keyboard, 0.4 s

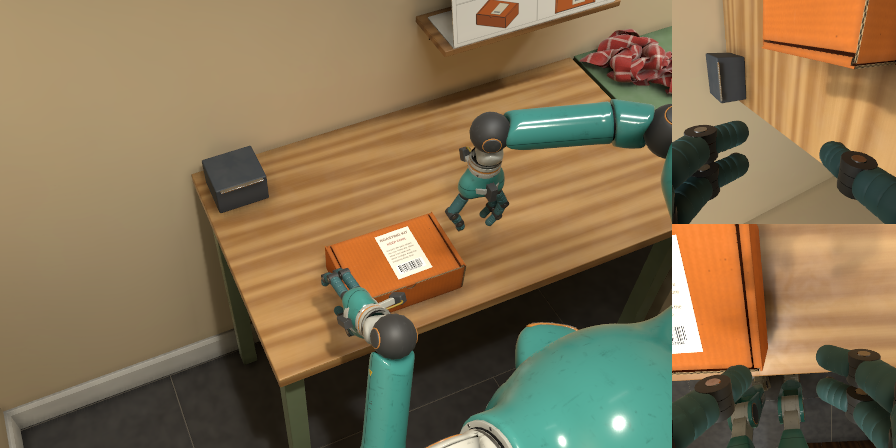R 248 1198 1007, -1 100 0, 93 1 37, 41, tips 0 -29 145, 12 28 147, -12 29 146. L -23 1207 835, -40 56 72, 21 82 -53, 45, tips 0 32 145, 12 -30 147, -12 -30 147. Base. Camera 1364, -2 77 64, 100 2 0

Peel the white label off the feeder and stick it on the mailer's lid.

esc
